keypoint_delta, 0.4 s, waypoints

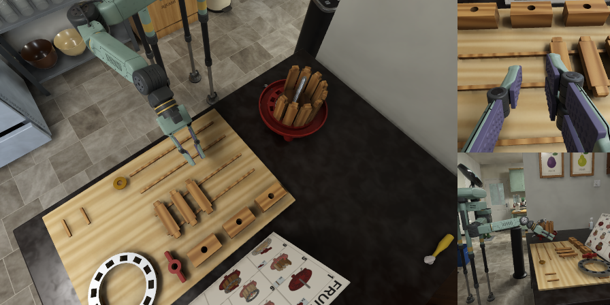R -97 671 289, 47 56 -68, -82 0 -57, 25. Base. Camera 1551, 0 91 41, 100 0 0

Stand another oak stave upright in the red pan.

R451562470518464492521464488 B500500500
